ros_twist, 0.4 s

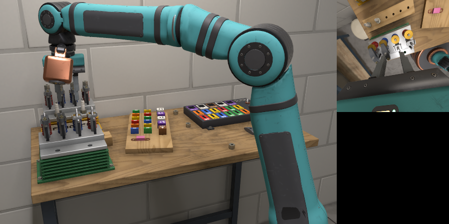R 639 403 225, 0 0 -100, -27 -96 0, 38. Base. Camera -335 613 531, 82 -46 -35, -49 -87 0

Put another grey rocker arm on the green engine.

twist: {linear: {x: -0.036, y: -0.264, z: -0.052}, angular: {x: 0.00, y: 0.00, z: -1.21}}
gripper: {position: 0.038}
cmd_vel: {linear: {x: 0.000, y: 0.000}, angular: {z: 0.000}}
